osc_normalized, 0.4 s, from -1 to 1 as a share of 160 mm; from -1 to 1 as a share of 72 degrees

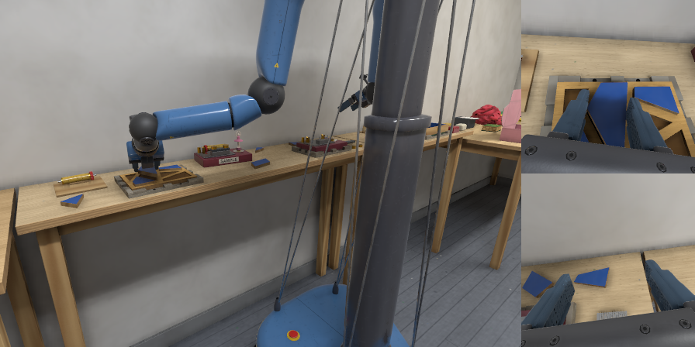R 414 -466 171, 82 5 -57, 6 -100 0, 94. L 391 514 55, 75 -15 -64, -20 -98 0, 50. Base. Camera -558 758 325, 77 -56 -31, -59 -81 0

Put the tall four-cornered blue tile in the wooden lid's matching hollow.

[0.000, 0.000, 0.000, 0.000, 0.000, 0.000, -1.00, 0.000, 0.000, -0.049, 0.000, 0.000, -0.005, 0.15, 0.000, 0.000, 0.000]
